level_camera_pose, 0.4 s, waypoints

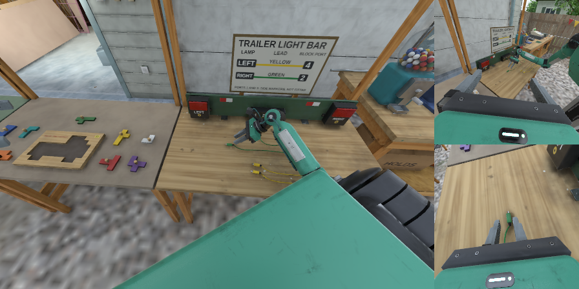R 98 602 537, -71 71 6, 9 1 100, 28. L -447 230 251, 81 23 54, 53 9 -84, 110. Base. Camera 662, 0 77 64, 100 0 0
R524651384429571506509501600028 L388558313581523554553509416110 B500500500

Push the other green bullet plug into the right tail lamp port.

R521656385
